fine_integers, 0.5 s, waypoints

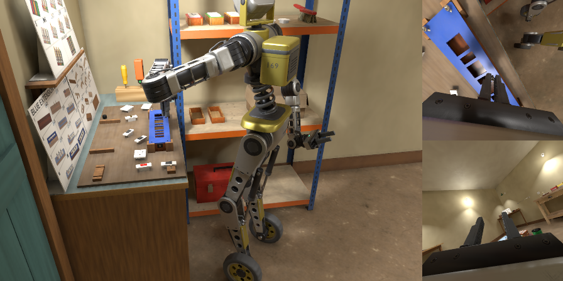R -292 -202 781, -84 22 49, 12 97 -22, 40. L 352 228 938, 0 -1 -100, -99 14 0, 8. Base. Camera -440 1300 1504, 41 -78 -47, -88 -47 -1
-29206,-20154,78052,-2678,-10226,57,4015,35186,22830,93840,20562,-23718,79,773,0,0,0

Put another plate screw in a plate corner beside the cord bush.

-29206,-20160,78047,-2677,-10226,56,4015,28003,32620,93847,20558,-23702,19,0,0,-1,5
